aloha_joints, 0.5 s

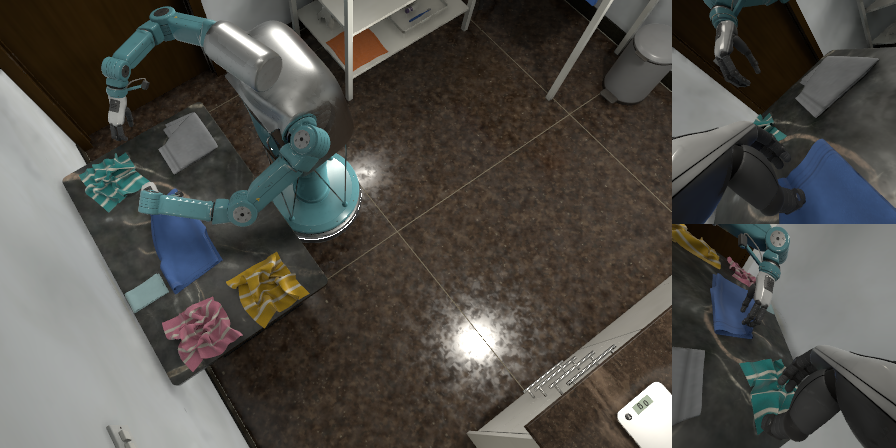R joints 56 66 -36 112 78 -64 -5, 531 -296 902, 9 0 -100, 76 64 7, 44, tips 15 17 124, 21 76 125, 4 77 125. L joints 70 2 -46 62 68 -80 -47, 574 -34 818, 0 0 -100, -3 100 0, 40, tips 15 -19 124, 21 -75 126, 4 -75 125. Torso joints 209. Base. Camera 464 939 2409, -19 -31 -93, -81 59 -3
[1.229, 0.043, -0.809, 1.090, 1.182, -1.392, -0.826, 0.42, 0.015, -0.019, 0.124, 0.021, -0.075, 0.126, 0.004, -0.075, 0.125, 0.973, 1.161, -0.627, 1.961, 1.357, -1.115, -0.095, 0.46, 0.015, 0.017, 0.124, 0.021, 0.076, 0.125, 0.004, 0.077, 0.125, 0.209, 0.000, 0.000, 0.000]

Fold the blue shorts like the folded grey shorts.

[1.235, 0.019, -0.816, 1.049, 1.186, -1.386, -0.863, 0.42, 0.015, -0.020, 0.125, 0.021, -0.074, 0.126, 0.004, -0.075, 0.125, 0.973, 1.161, -0.627, 1.961, 1.358, -1.114, -0.096, 0.46, 0.015, 0.018, 0.124, 0.021, 0.076, 0.125, 0.004, 0.076, 0.125, 0.209, 0.000, 0.000, 0.000]
